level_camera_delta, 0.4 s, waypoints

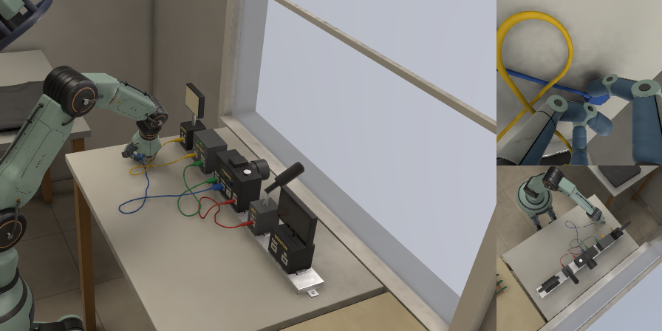R -244 1071 1703, -15 92 36, -36 -39 85, 28, tips 0 28 102, 16 9 133, -16 10 133. Base. Camera 1071, 5 53 85, 100 -10 0

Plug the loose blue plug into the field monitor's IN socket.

R500500500500500500482t500499499i488493492m512493492 B500500500
